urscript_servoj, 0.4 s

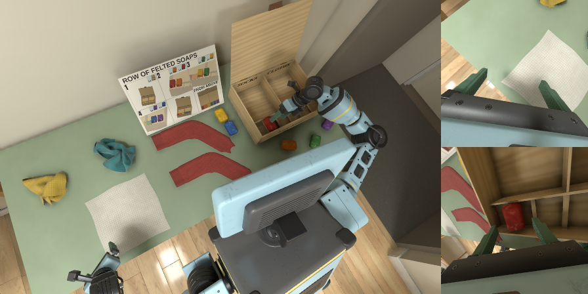R joints 119 72 -74 104 113 -89 36, 475 -342 960, 1 42 -91, -3 -91 -42, 72. L joints 143 123 -93 139 -108 87 -136, 306 545 937, 44 25 -86, 50 -86 0, 110. Torso joints 343. Base. Camera 268 181 1868, 21 -23 -95, -49 -87 10
servoj([2.0746, 1.2636, -1.2926, 1.8122, 1.9786, -1.5591, 0.6201]) # right
rq_move(87) # right
servoj([2.4987, 2.1524, -1.6219, 2.4264, -1.8810, 1.5223, -2.3780]) # left
rq_move(0) # left
set_torso([0.343])
set_base([0.000, 0.000, 0.0000])

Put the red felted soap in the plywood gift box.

servoj([2.0640, 1.2650, -1.2945, 1.8197, 1.9732, -1.5469, 0.6208]) # right
rq_move(96) # right
servoj([2.4987, 2.1528, -1.6216, 2.4274, -1.8810, 1.5228, -2.3776]) # left
